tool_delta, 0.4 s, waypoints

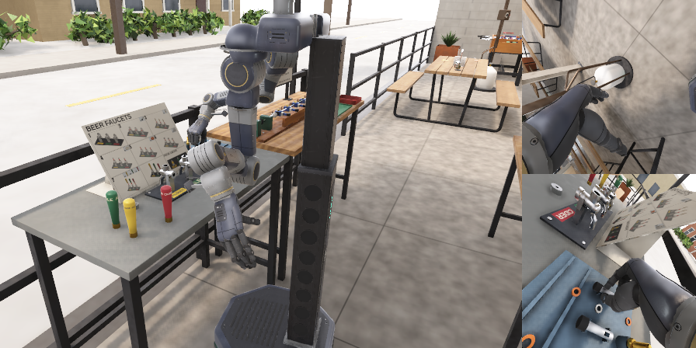R -280 653 1700, -4 100 -6, -51 -7 -86, 0, tips 15 36 124, 17 57 126, 7 44 68, -10 40 60, -21 40 55. L -11 544 778, 68 69 23, 21 -49 84, 96, tips 15 12 123, 21 -106 124, 4 -106 125, -13 -107 122, -28 -104 102. Base. Camera 682, 1 42 91, 100 -3 0

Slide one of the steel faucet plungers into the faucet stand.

R500501480500501500500t501510496i502488496m500500496r500501497l500501497 L500500499 B500500500
